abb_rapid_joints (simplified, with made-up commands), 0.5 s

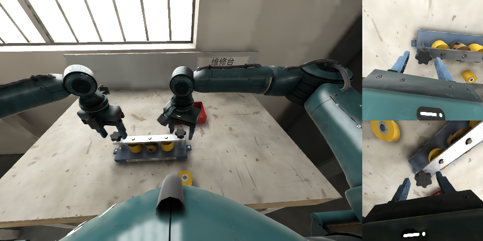R joints 94 21 -94 103 94 -86 108, 405 -23 108, -1 2 -100, 44 90 1, 66. L joints 90 56 -86 116 92 -93 -128, 403 222 119, -1 -1 -100, -14 -99 1, 66. Torso joints 385. Base. Head -3 45. Camera 111 -5 466, 71 -4 -70, -6 -100 0
T_ROB_R: MoveAbsJ [94.2,20.9,-93.6,103.3,93.9,-86.1,108.4], v10, fine, tool0;
T_ROB_R: g_MoveTo 66.4;
T_ROB_L: MoveAbsJ [89.8,55.9,-86.4,116.5,92.0,-93.1,-127.5], v10, fine, tool0;
T_ROB_L: g_MoveTo 65.5;
Set_torso [384.7];
Set_base [0.0,0.0,0.0];
Set_head [-3.5,44.6];

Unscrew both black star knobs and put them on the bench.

T_ROB_R: MoveAbsJ [94.0,20.9,-93.9,103.3,93.6,-85.8,112.7], v10, fine, tool0;
T_ROB_L: MoveAbsJ [88.5,55.7,-87.0,116.4,90.2,-92.0,-149.4], v30, fine, tool0;
Set_base [-0.1,0.1,0.0];
